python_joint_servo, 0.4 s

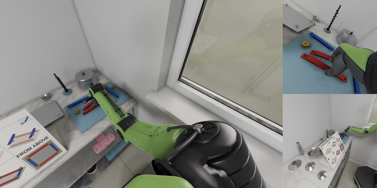R joints 40 -6 59 -62 -3, 694 -84 43, -1 5 -100, 100 10 0, 20, tips 15 23 124, 15 71 125, 6 43 74, -10 41 66. Torso joints 783. Base. Head -38 48. Camera 112 -49 677, 53 -41 -74, -62 -79 0
arm.servo_j([0.693, -0.099, 1.023, -1.077, -0.045])
arm.gripper.move(0.020)
arm.move_thumb(0.015, 0.023, 0.124)
arm.move_index(0.015, 0.071, 0.125)
arm.move_middle(0.006, 0.043, 0.074)
arm.move_ring(-0.010, 0.041, 0.066)
torso.move(0.783)
base.move(0.000, 0.000, 0.000)
head.move(-0.663, 0.839)

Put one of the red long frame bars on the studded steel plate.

arm.servo_j([0.691, -0.095, 0.958, -1.009, -0.045])
arm.move_middle(0.006, 0.044, 0.074)
